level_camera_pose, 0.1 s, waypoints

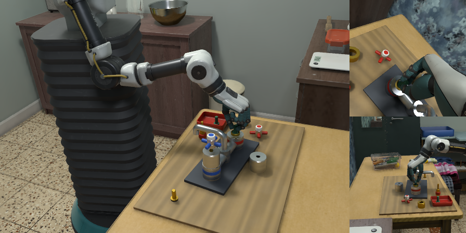R 151 587 939, -1 100 0, 98 1 -21, 4, tips 15 36 124, 24 54 126, 7 55 126, -10 40 64, -21 39 57. Base. Camera 682, -3 50 87, 100 7 0
R538647485499600500598501479004t500500500i500500500m500500500r500500500l500500500 B500500500

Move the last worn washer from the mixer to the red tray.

R537643485500600499598500479001t501506498i499495498m499496498r500500498
